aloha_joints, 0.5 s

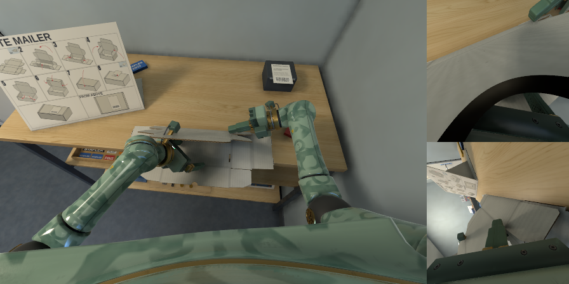R joints 21 4 4 79 103 -109 42, 472 -100 883, 10 90 -41, -7 -41 -91, 0. L joints 15 22 -40 108 50 -74 12, 415 50 838, 38 -48 -79, -79 -61 -1, 110. Torso joints 385. Base. Camera 114 -7 1406, 51 -4 -86, -8 -100 0
[0.260, 0.392, -0.704, 1.887, 0.870, -1.296, 0.208, 1.00, 0.362, 0.068, 0.062, 1.374, 1.806, -1.910, 0.736, 0.00, 0.385, 0.000, 0.000, 0.000]

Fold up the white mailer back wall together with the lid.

[0.259, 0.384, -0.712, 1.870, 0.856, -1.299, 0.208, 1.00, 0.383, 0.071, 0.030, 1.422, 1.616, -1.833, 0.786, 0.00, 0.384, 0.000, 0.000, 0.000]
